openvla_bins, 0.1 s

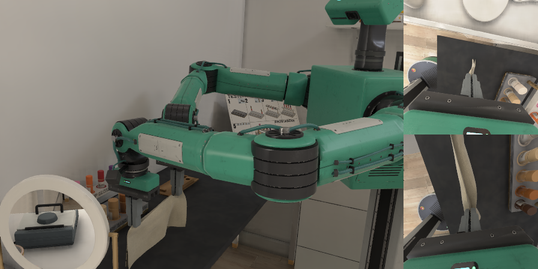R -69 155 1061, -4 97 26, -89 -15 42, 3. L -157 201 889, -3 96 27, -89 -15 43, 2. Base. Camera 567, 3 -97 -26

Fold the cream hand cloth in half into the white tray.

136 123 130 128 128 128 11 137 123 130 128 128 128 9 128 128 128
